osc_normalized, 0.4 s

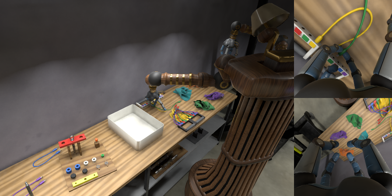R 569 -154 525, 0 0 -100, 81 58 0, 44, tips 0 -32 178, 31 0 179, 0 31 178, -32 0 179. L 641 511 31, 8 -12 -99, -84 -54 0, 163, tips 0 148 155, 15 1 178, 0 -34 132, -13 0 177. Base. Camera -901 1089 1170, 80 -26 -54, -28 -96 5

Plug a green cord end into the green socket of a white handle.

[0.000, 0.000, 0.000, 0.000, 0.000, 0.000, 0.55, 0.000, 0.000, 0.000, 0.000, 0.000, 0.000, 0.000, 0.000, 0.000, 0.000, 0.000, 0.000, 0.003, -0.001, -0.036, -0.005, -0.001, -0.008, -0.67, 0.000, 0.000, 0.000, 0.000, 0.000, 0.000, 0.000, 0.000, 0.000, 0.000, 0.000, 0.000, 0.000, 0.000, 0.000]
